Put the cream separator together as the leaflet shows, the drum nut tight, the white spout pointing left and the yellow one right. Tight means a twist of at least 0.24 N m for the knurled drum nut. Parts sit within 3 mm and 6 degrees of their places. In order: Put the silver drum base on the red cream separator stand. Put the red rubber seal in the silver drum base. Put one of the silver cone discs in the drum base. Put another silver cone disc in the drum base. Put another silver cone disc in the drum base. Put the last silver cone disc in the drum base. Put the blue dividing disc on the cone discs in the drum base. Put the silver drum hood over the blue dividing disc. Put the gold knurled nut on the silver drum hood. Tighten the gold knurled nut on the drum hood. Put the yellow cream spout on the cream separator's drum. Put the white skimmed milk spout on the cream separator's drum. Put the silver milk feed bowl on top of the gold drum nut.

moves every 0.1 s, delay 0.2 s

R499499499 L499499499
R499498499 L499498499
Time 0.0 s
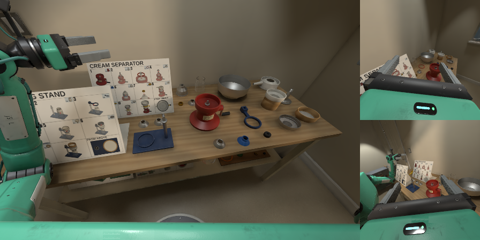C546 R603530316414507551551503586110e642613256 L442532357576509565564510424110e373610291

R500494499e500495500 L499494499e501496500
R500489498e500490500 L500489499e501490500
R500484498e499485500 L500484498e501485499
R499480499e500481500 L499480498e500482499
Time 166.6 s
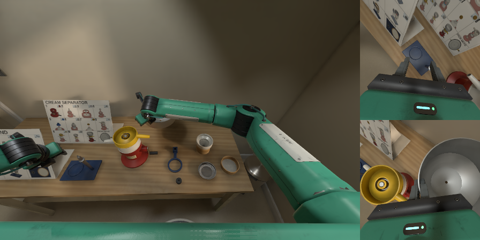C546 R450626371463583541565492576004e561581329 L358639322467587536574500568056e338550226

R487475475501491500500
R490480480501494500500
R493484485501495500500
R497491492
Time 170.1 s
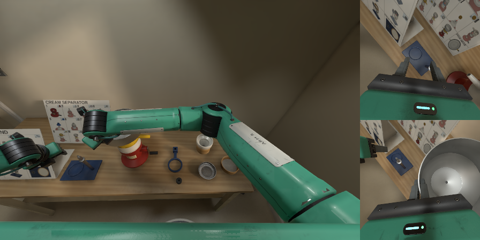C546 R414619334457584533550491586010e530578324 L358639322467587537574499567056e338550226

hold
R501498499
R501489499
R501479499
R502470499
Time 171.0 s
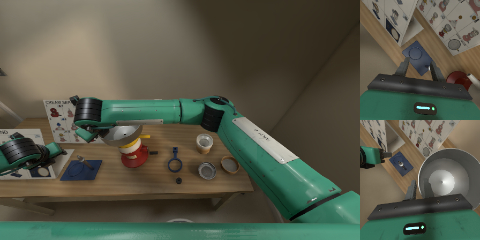C546 R417605334458584534552491585020e531571326 L358639322467587537574499567056e339550226

R543485491500505500500
R550490491500506500500
R554494491500506500500
R554497491499506500500
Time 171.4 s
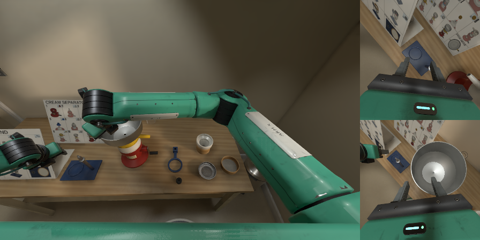C546 R433598331460584537558491581060e545568330 L358639322467587537574499567056e338550226

R554499491499506500500
R554500492500506499500
R553500492500505499500
R546500492500504500500
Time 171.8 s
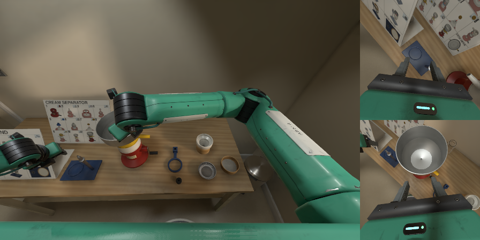C546 R456597327463584541565492576060e563569331 L358639322467587537574499567056e338550226

R539500493
R531500495
R523500496499500499500
R513500497
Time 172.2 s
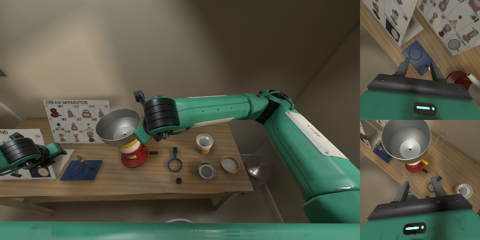C546 R473597325464583542567492573060e578570330 L357639322467587537574499567056e338550226

hold
hold
hold
hold
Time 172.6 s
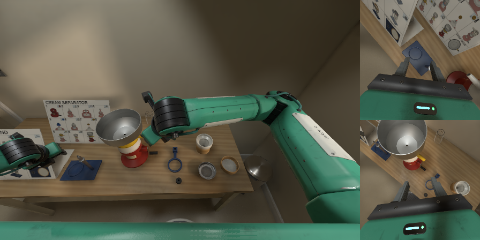C546 R476597324465584541567492574060e581571329 L357639322467587537574499567056e338550226

hold
hold
hold
hold
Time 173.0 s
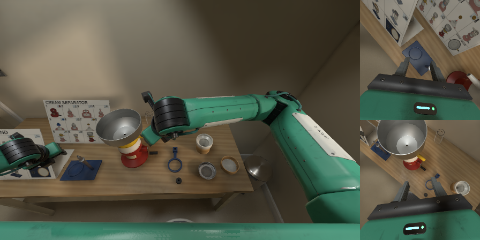C546 R476597324465584541567492574060e581570329 L357639322467587537574499567056e338550226

hold
hold
hold
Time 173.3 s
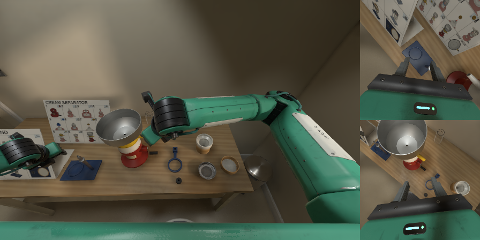C546 R476597324465584541567492574060e581570329 L357639322467587537574499567056e338550226

R501499498
done
